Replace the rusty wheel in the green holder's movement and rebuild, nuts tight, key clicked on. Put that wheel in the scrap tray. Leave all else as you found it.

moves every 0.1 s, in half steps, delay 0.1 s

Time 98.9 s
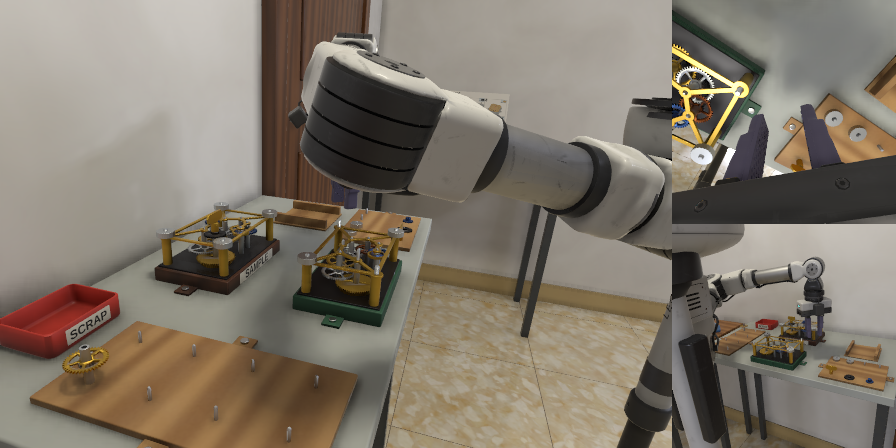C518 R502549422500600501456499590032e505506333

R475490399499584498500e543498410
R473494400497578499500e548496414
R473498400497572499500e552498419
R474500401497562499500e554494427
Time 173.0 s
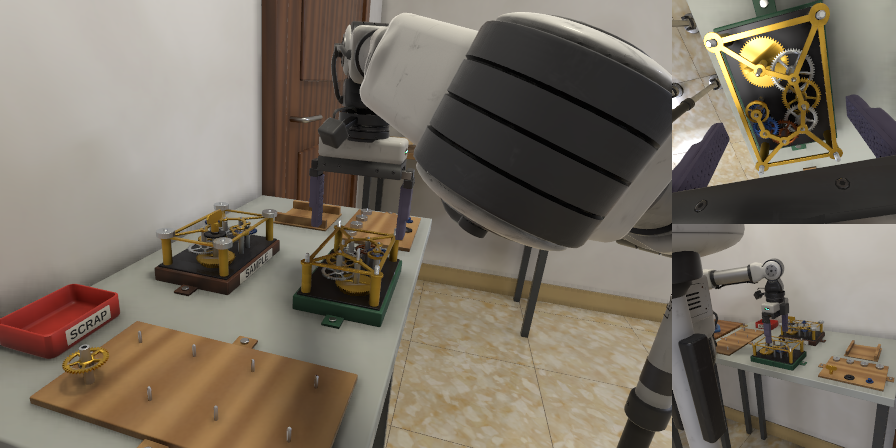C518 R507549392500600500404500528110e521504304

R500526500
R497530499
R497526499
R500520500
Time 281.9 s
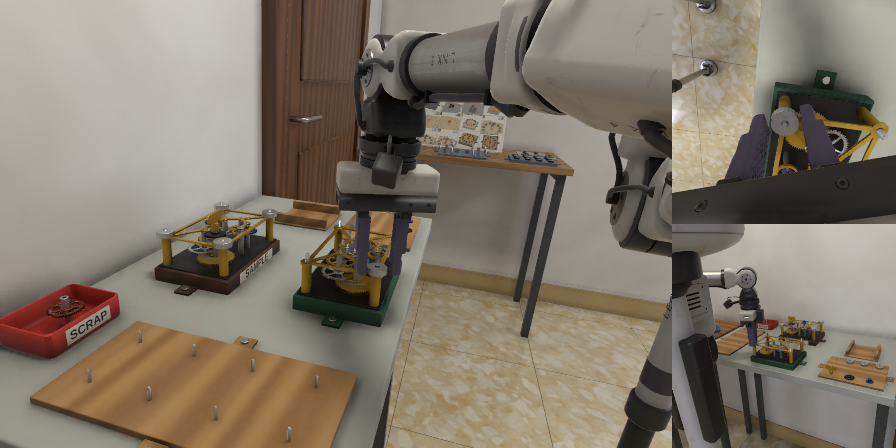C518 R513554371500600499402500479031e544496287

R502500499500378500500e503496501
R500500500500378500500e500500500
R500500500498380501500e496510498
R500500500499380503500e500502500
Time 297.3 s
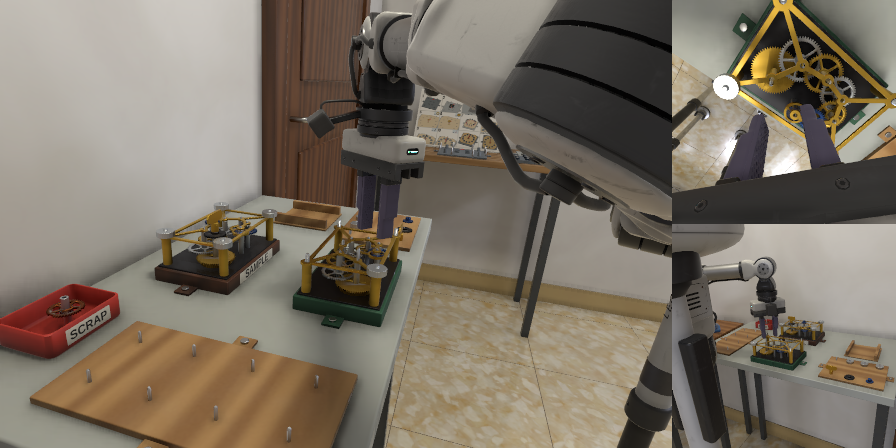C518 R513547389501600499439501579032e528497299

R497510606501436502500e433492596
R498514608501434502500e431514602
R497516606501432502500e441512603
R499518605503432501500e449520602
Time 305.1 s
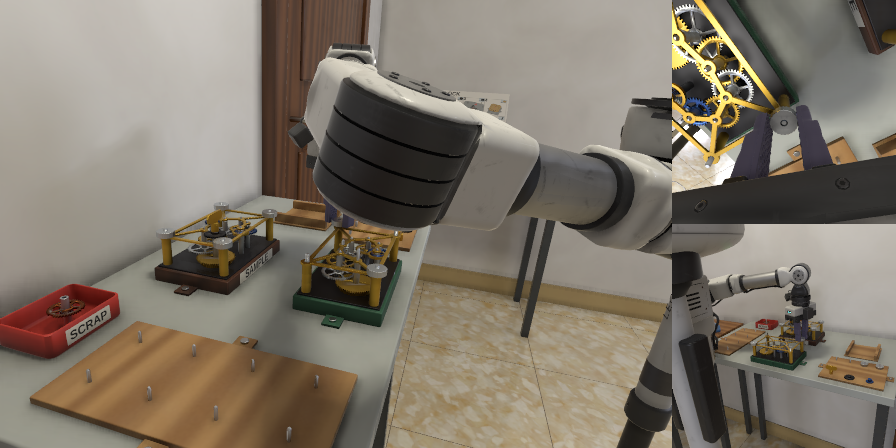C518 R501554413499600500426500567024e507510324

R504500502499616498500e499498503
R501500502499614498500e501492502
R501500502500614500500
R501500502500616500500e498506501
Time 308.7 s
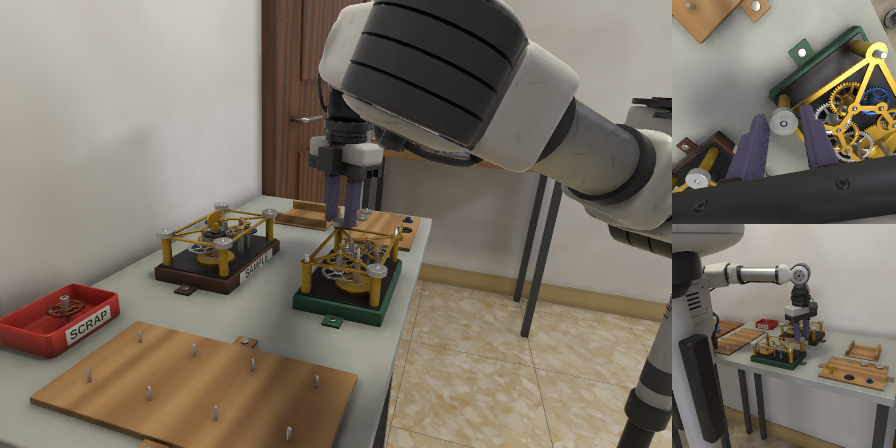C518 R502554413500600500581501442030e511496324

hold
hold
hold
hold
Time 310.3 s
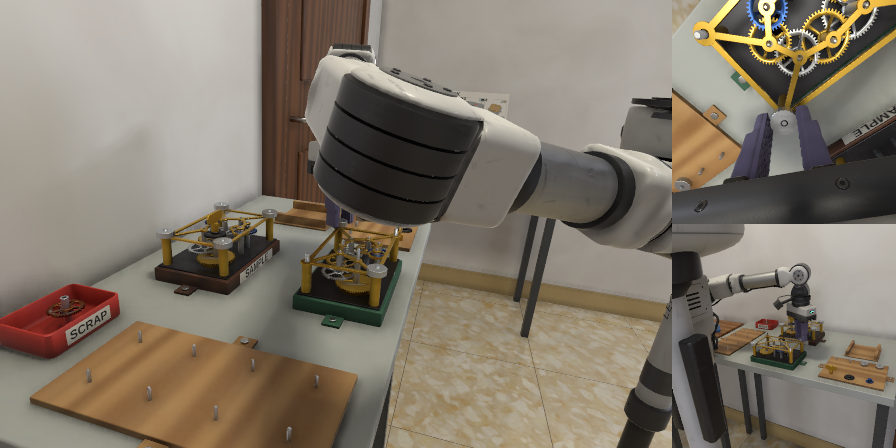C518 R502554413500600500424500435024e507509324

R502500503500622500500e500500500
R502500503500622500500e500498500
R502500503500622500500
R502500503499622498500e500496500
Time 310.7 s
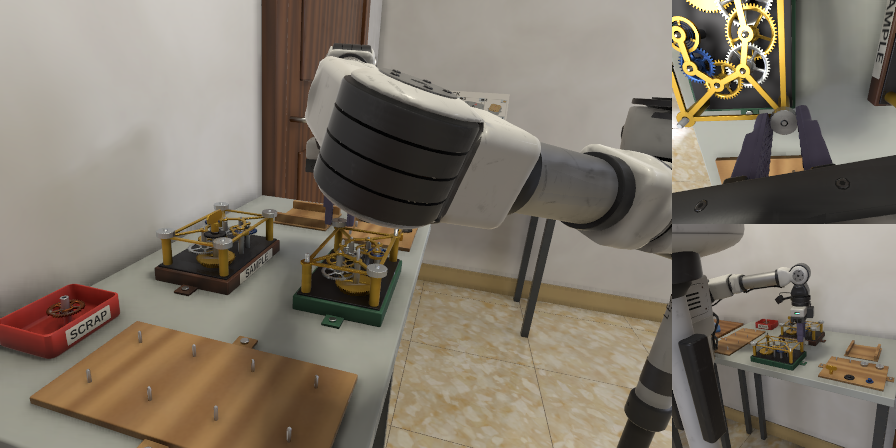C518 R501554413499600500402499519024e507509324

R502500503499622498500
R502500503500622500500e498508501
R504500502499622498500e502492499
R504500502499622498500
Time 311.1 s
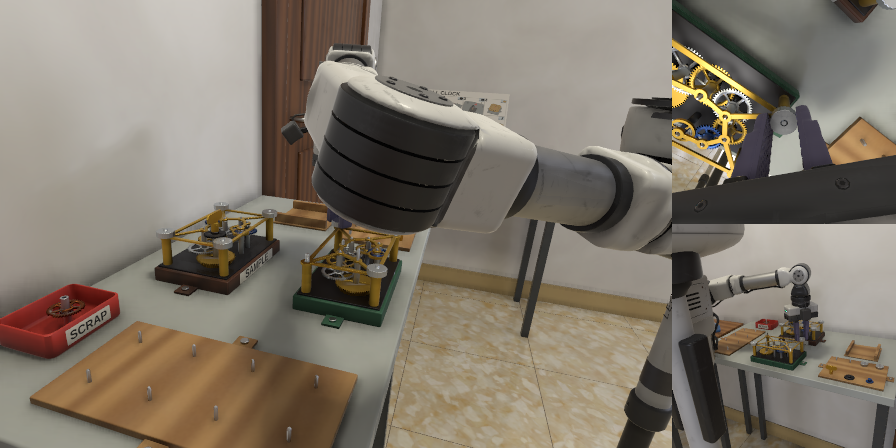C518 R501554413499600500454500589023e507510325

R504500502499622498500e497510499
R504500502499622498500e502494499
R504500502499622498500
R504500502499622498500
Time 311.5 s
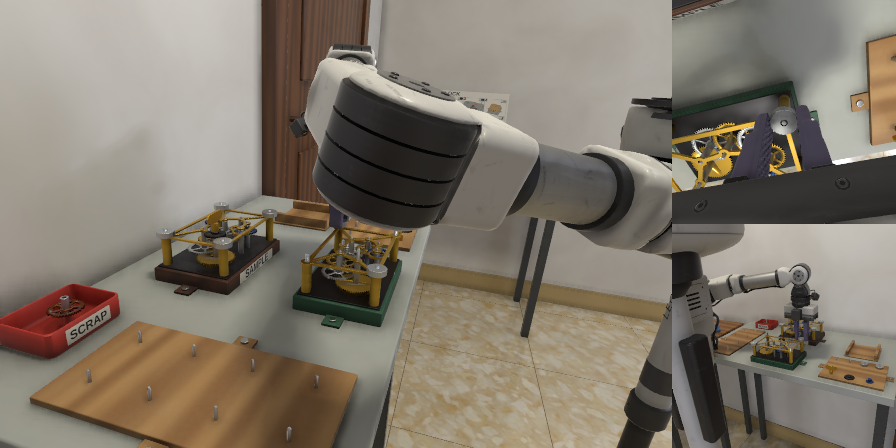C518 R501554413499600500541500591023e507510325

R504500502499612498510
R503500501499572498507
hold
hold
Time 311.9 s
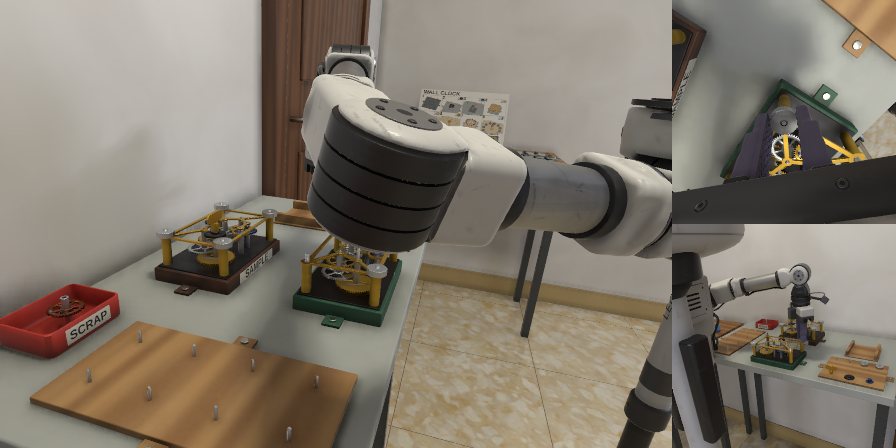C518 R501554413500600500588500548023e506514325

R501500502500500500500
hold
hold
hold
R500500500500450500500e510458490
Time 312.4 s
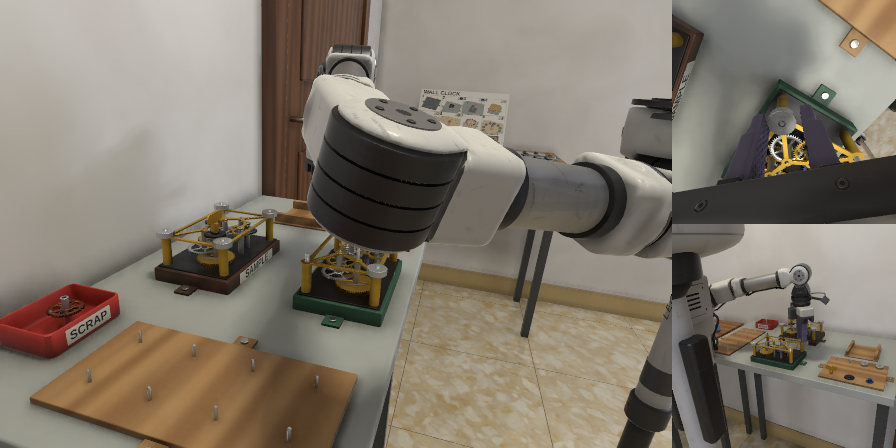C518 R502554414500600500588500548030e506514326

R500500500500400500500e518430488
R501498497501382502500
R500500500503380501500
R500502500502380499500e507480496
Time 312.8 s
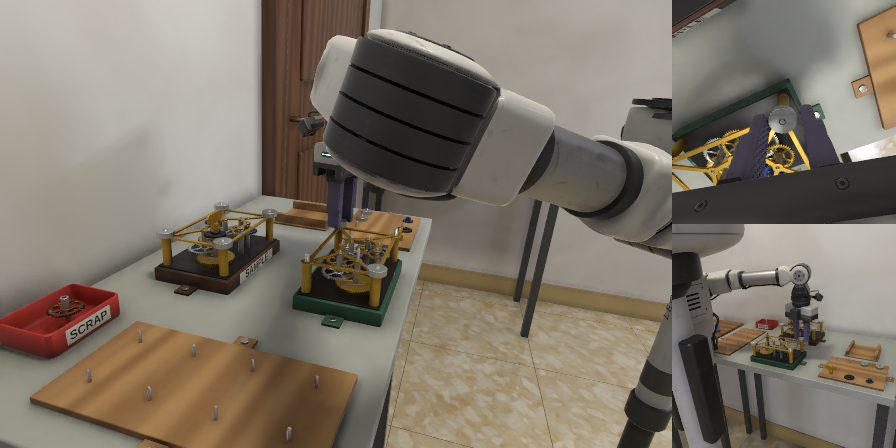C518 R502554413499600500538501593030e508504324

R500500500502380499500
R500500500502380499500
R500500500500378500500
R500498500500378500500e507480500
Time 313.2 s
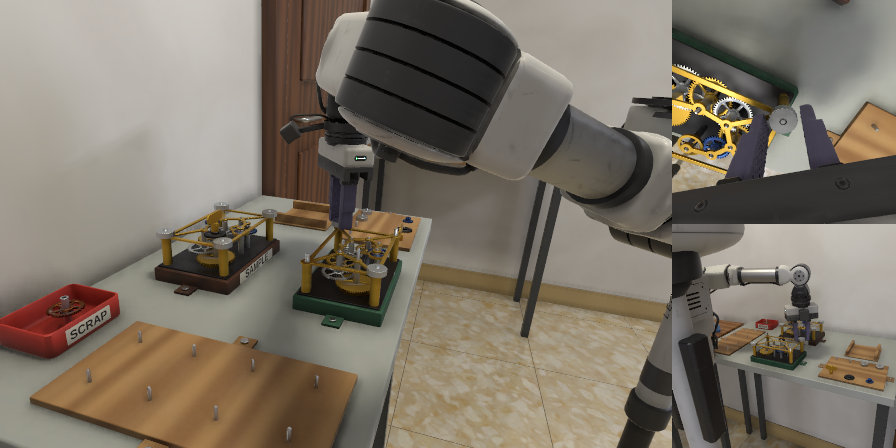C518 R502554413500600500451500587030e510498324

R500498500501380502500e497510499
R500500500503380501500
R500502500502380499500e499504498
R500500500500380500500e500498500
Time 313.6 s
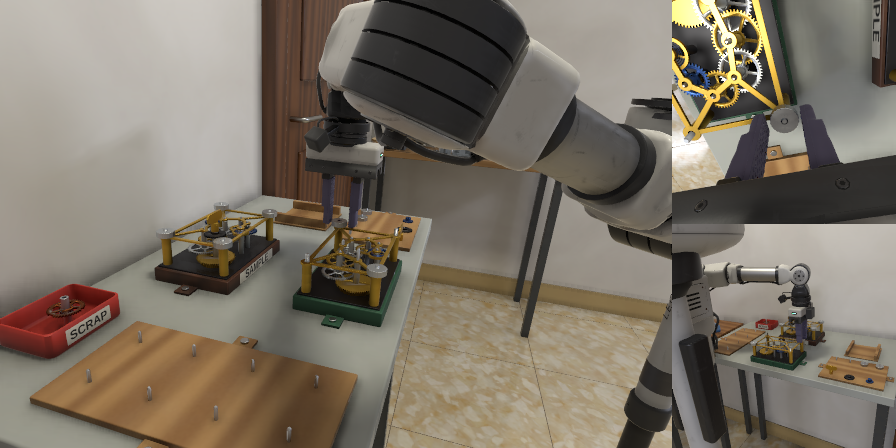C518 R502554413500600500401500516030e511496324

R500500500500380500500e498502501
R500500500500380500500e500500500
R500500500500378500500e498506497
R500500500501378502500e500502500
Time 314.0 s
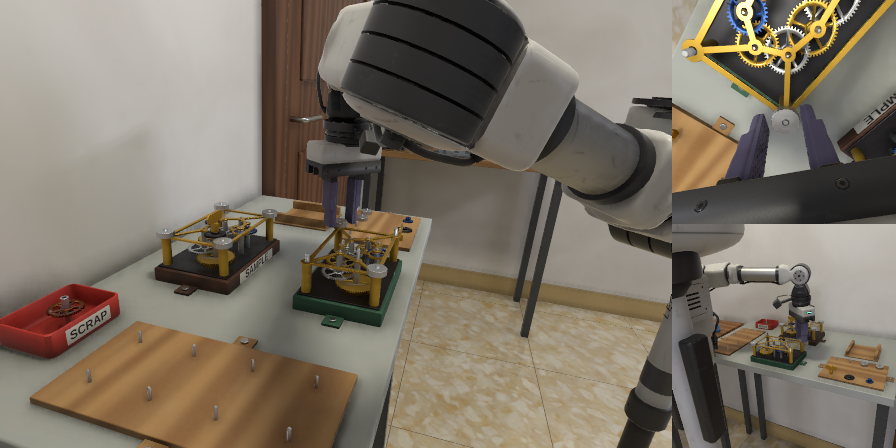C518 R502554413500600500426500433030e511496324

R500500500501380502500e502496499
R500500500502380499500e500500500
R500500500502380499500e500500500
R500500500500380500500e498504501
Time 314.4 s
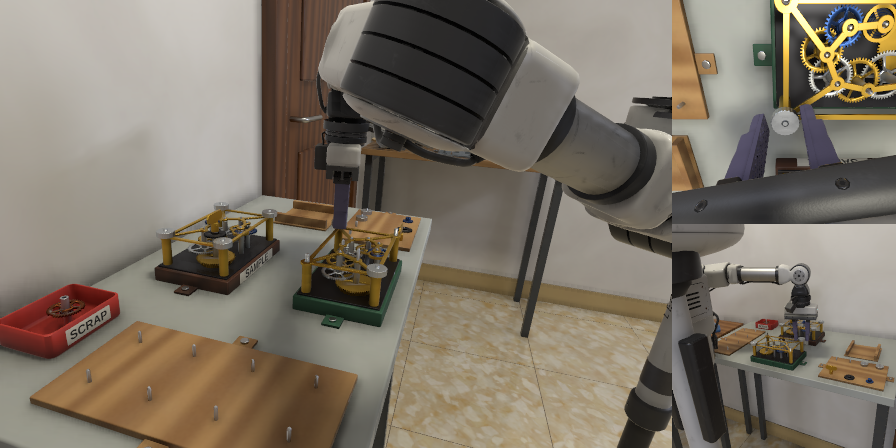C518 R502554413500600500506500400030e511496324

R500500500500380500500e503492501
R500500500500378500500e498502501
R500500500500386500489
R500500500500430500500e503492501
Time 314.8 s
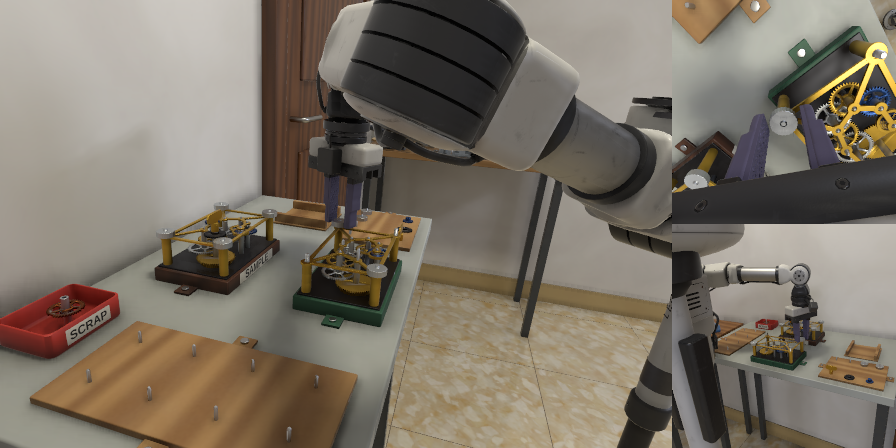C518 R502554413500600500581500442030e511496324

R499500498500474500500
R500500500
hold
hold
R502500499500510500495
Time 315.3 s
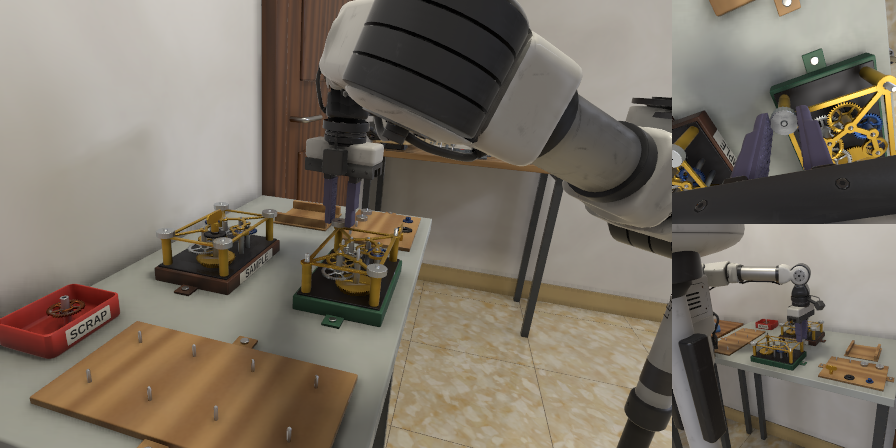C518 R502554414500600500592500461024e511495324

R502500499500550500500
R502500499500594500500
R500500500500616500500e485544503
R500500500498622501500
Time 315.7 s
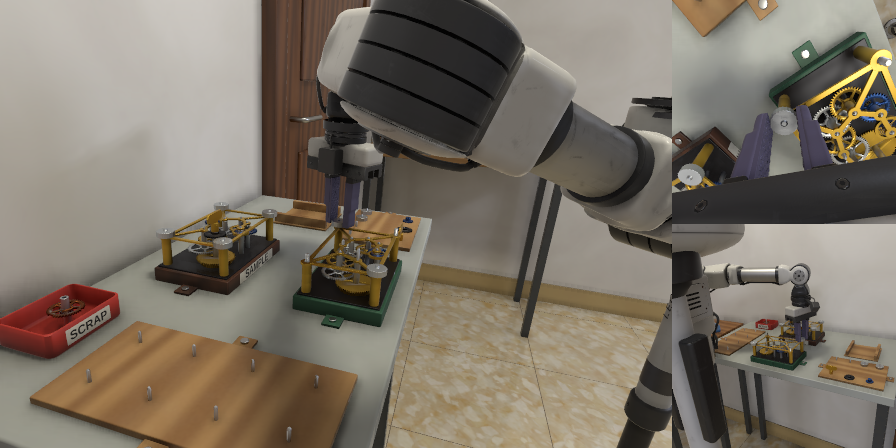C518 R502554413500600500572500431024e510498324

R500500500498622501500
R501500502500620500500
R501500502499620498500e487542506
R501500502499620498500
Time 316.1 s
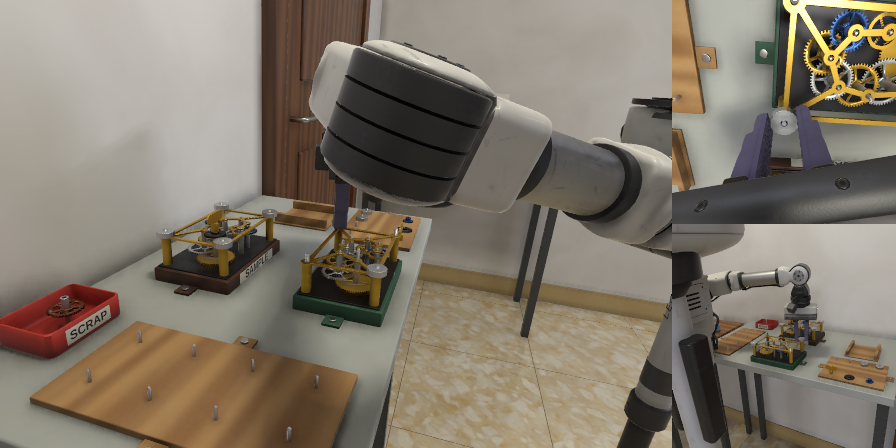C518 R502554413499600500491500400024e508506324

R501500502500622500500e500500500
R501500502500622500500
R501500502500620500500e498508504
R502500503499620498500e500496500
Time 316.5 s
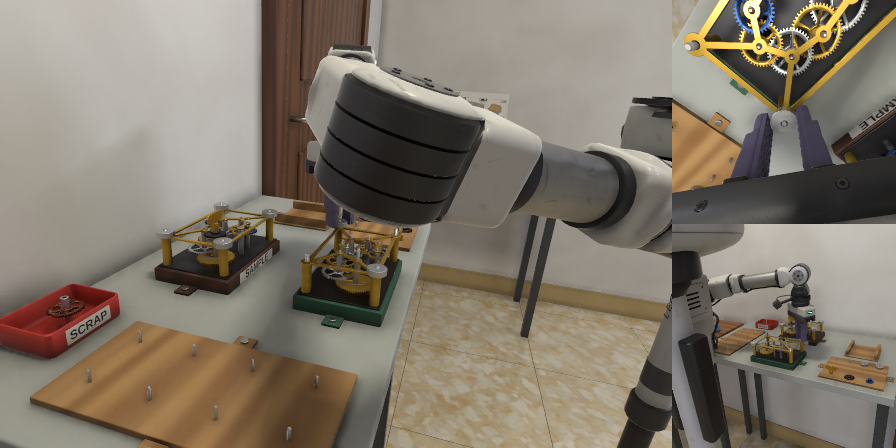C518 R502554413499600500417499445024e507510324

R502500503500622500500
R502500503500622500500e498506501
R502500503499620498500e502492499
R502500503499620498500
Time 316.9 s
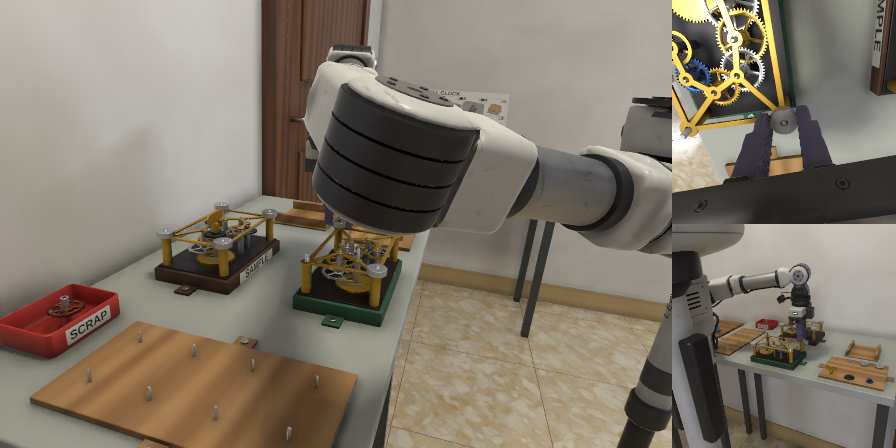C518 R501554413499600500405499531024e507510325

R504500502499622498500e498504501
R504500502499622498500e501496497
R503500501500620500500
R503500501499620498500e500500500
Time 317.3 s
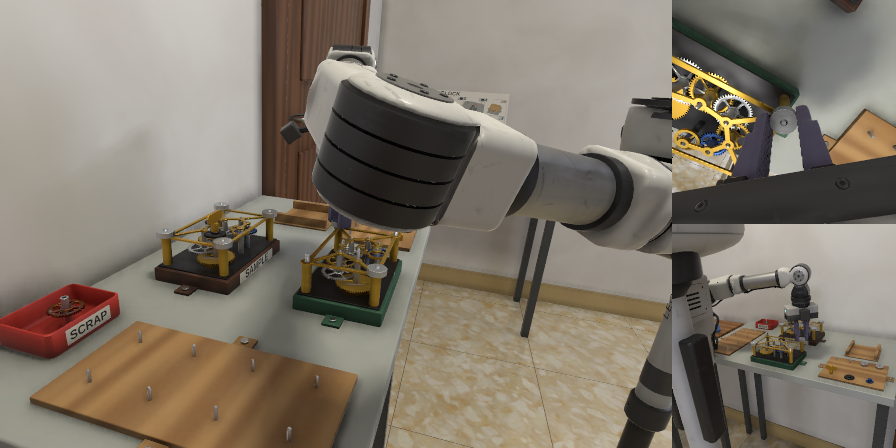C518 R501554413499600500464500593024e507510325

R502500503499622498500e501492502
R502500503499622498500
R501500502499620498500e498504501
R503500501500612500510e503490501
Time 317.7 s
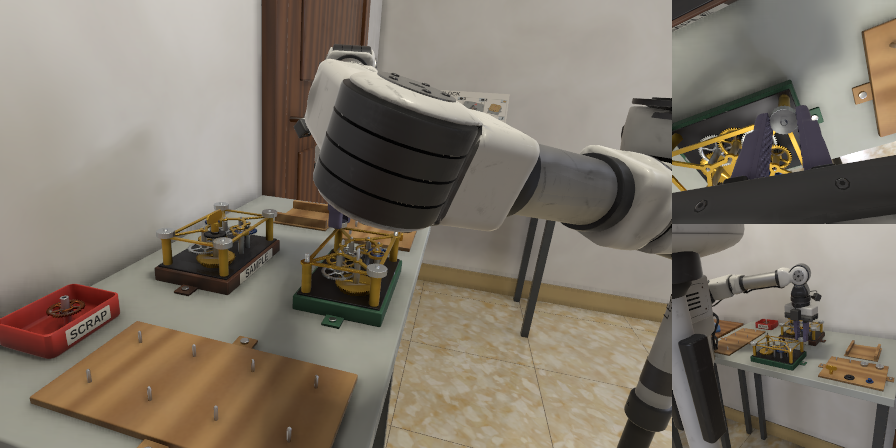C518 R501554413499600500551500586024e507511325

R503500501500572500507
hold
hold
R501500502500492500500
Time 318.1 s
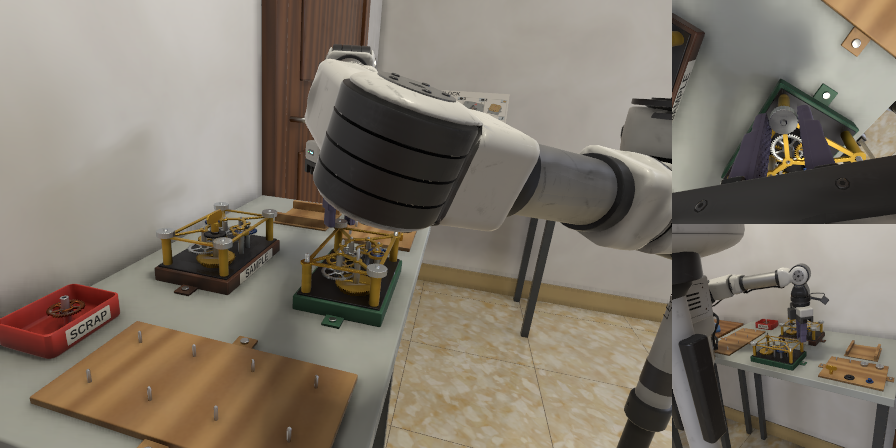C518 R502554413500600500588500548033e507510324

R498500501500450500500
R500500500500406500500
R500500500500384500500
R500500500502380499500
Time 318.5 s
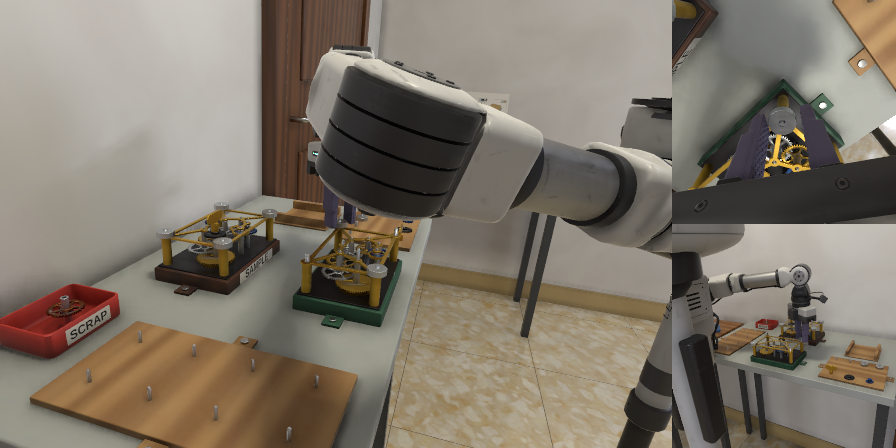C518 R502554413500600500566500575031e507507324

R499500498502378499500e514458495
R499500498501378502500
R500500500501380502500
R500500500502380499500e504490499
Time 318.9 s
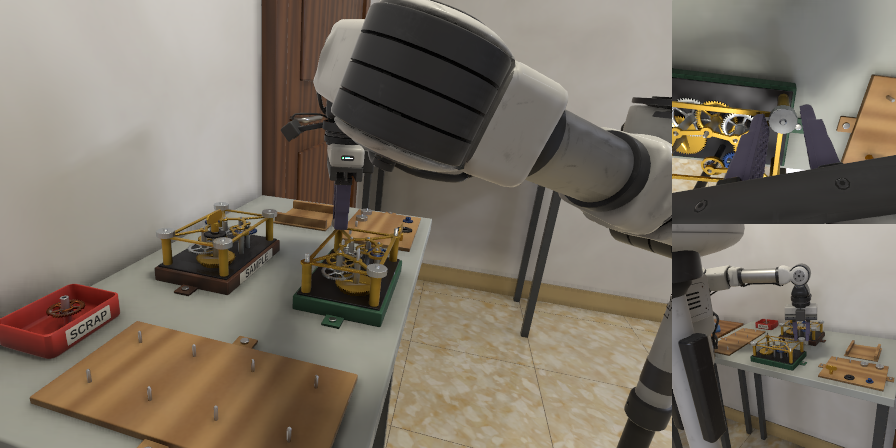C518 R502554413500600500482500598031e510498324

R500500500502380499500e503496501
R500500500500380500500e497506499
R500498500500380500500e500500500
R500500500503380501500e500502500
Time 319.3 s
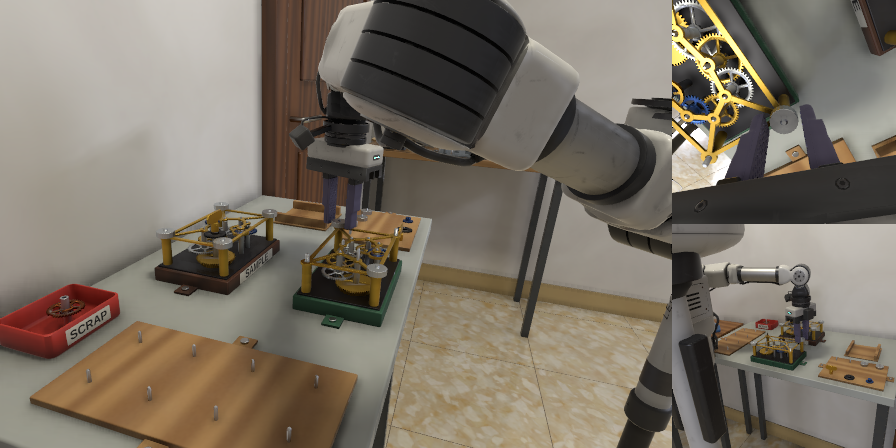C518 R502554413500600500412500548031e511496324

R500500500501378502500e502498499
R500500500500378500500e502494499
R500500500502380499500e500500500
R500500500502380499500e500500500
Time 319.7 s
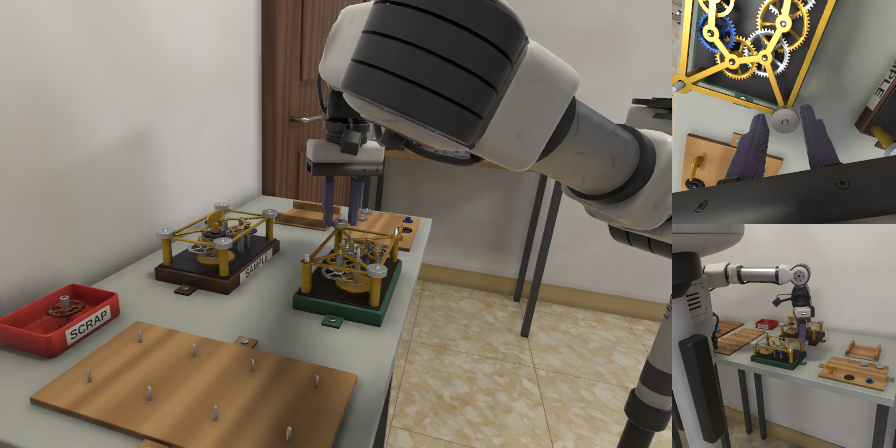C518 R502554413500600500408500461031e511496324

R500500500500380500500e498504501
R500500500500380500500e503494501
R500500500501380502500e500502500
R500500500500378500500e500498500
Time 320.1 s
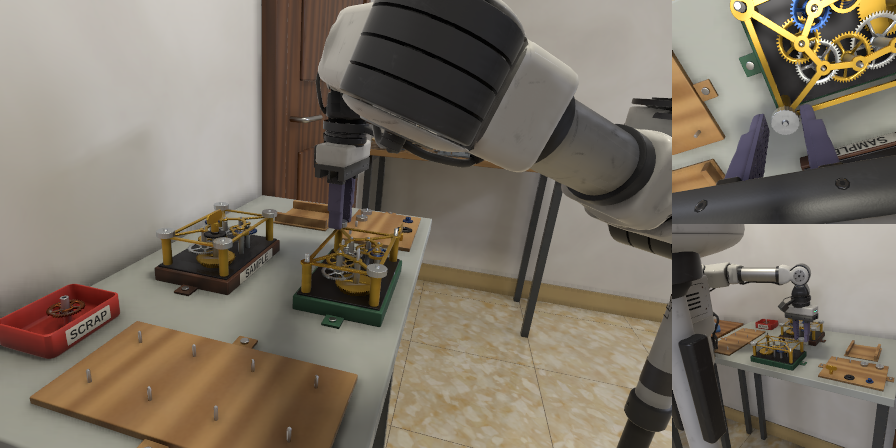C518 R502554414500600500472500404031e511496324

R500500500502378499500e497508502
R500500500500380500500e500498500
R500500500500380500500
R500500500500388500489e503490501
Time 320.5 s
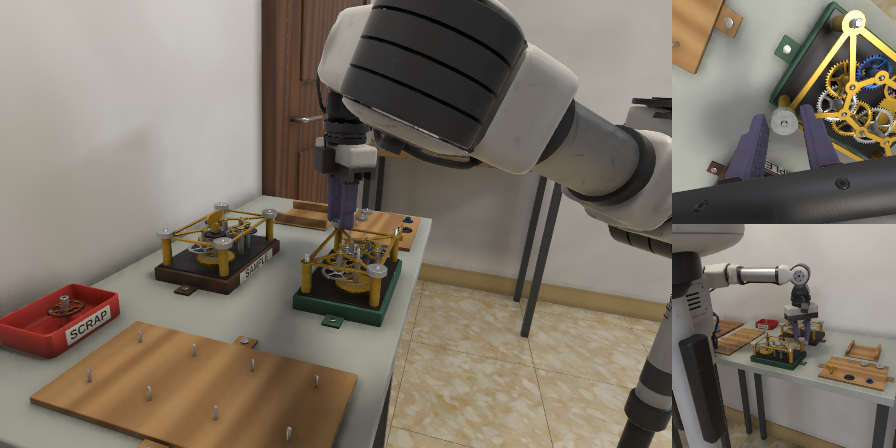C518 R502554413500600500558500419031e511496324

R500500500500428500500e496512498
hold
hold
hold
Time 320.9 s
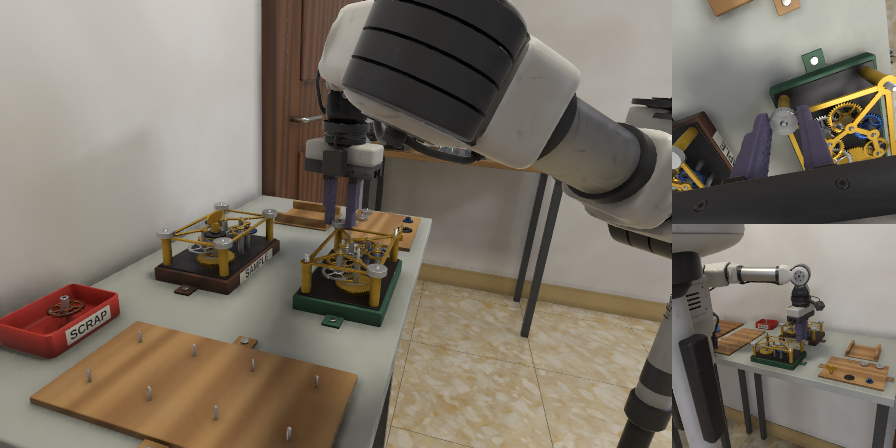C518 R502554413500600500592500460024e511495324

R502498499500500500500
R502498499500500500495
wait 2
R502500499500550500500
R503500501500600500500
R501500502500620500500
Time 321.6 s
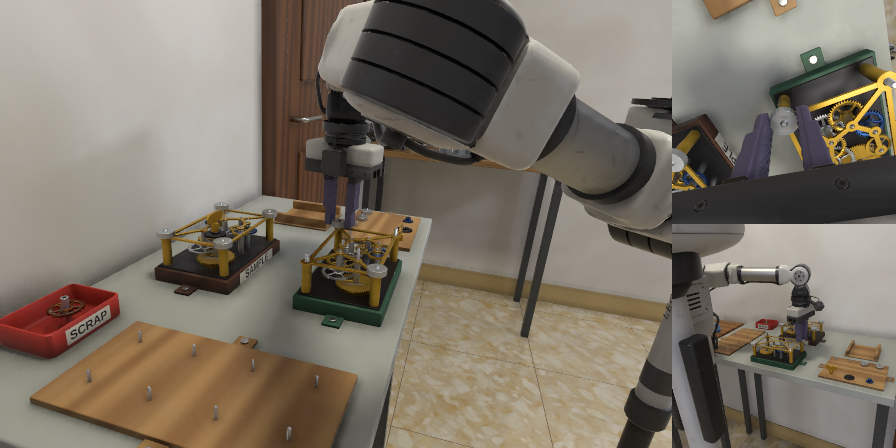C518 R502554413500600500586500448024e511497324

R501500502500622500500e485544503
R501500502500622500500
R501500502500622500500
R501500502500622500500
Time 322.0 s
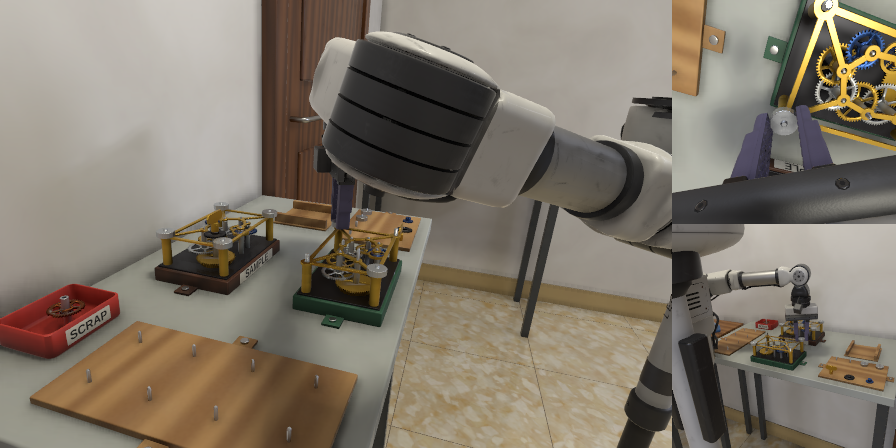C518 R502554413500600500514500401024e508505324

R501500502500624500500
R501500502500624500500e498508504
R501500502500622500500
R501500502500622500500e497508507
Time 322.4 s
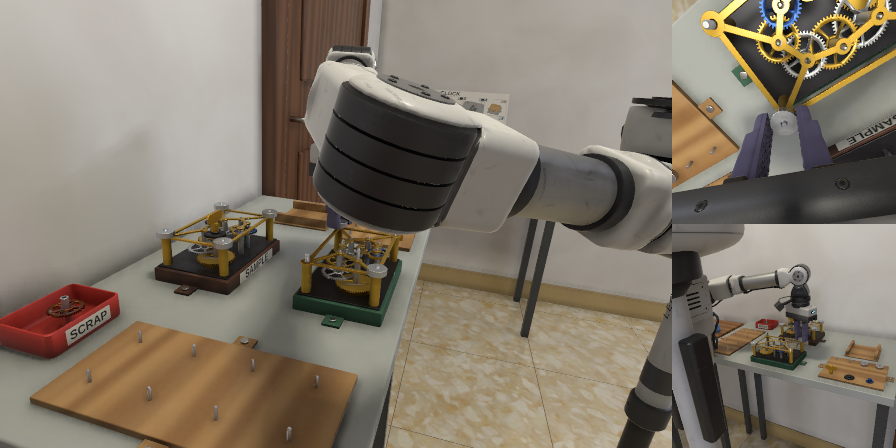C518 R502554413500600500431500427024e507510324

R502500503498624501500e501490502
R502500503500624500500
R502500503499622498500e497508502
R502500503499622498500e499496503
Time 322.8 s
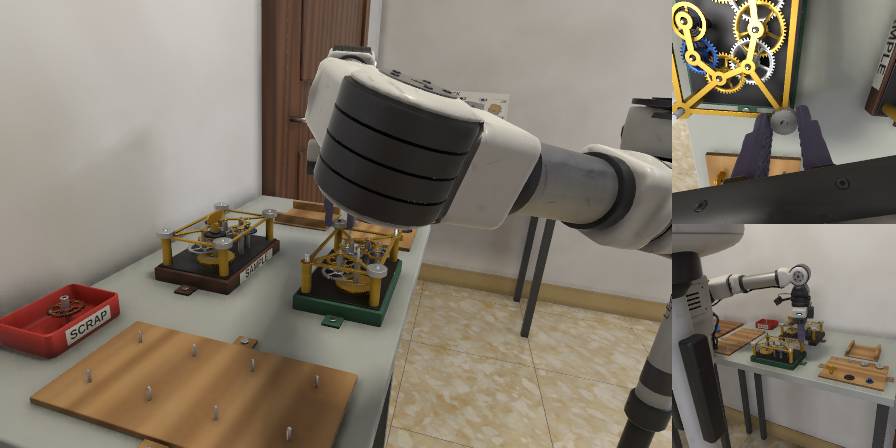C518 R501554413499600500400499508024e507510324

R504500502500622500500
R503500501500622500500e500502500
R501500502499624498500e502492499
R501500502499624498500
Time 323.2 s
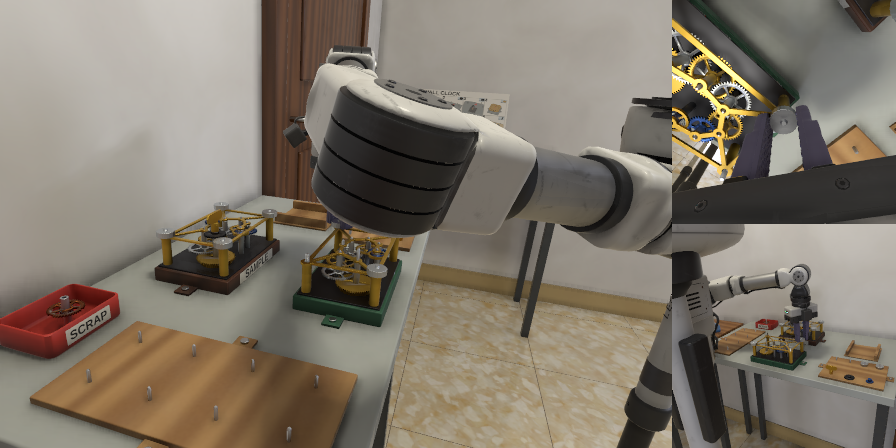C518 R501555413499600500444500583024e507511325

R501500502500622500500e500500500
R501500502500620500500e502492499
R501500502500620500500
R501500502500622500500e498508504
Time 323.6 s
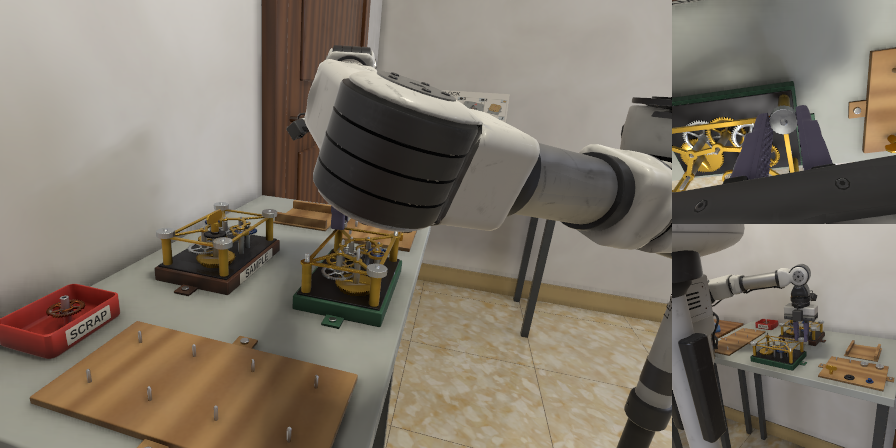C518 R502555413500600500530500595024e507510324

R501500502500614500510e502490503
R501500502500572500507
hold
hold
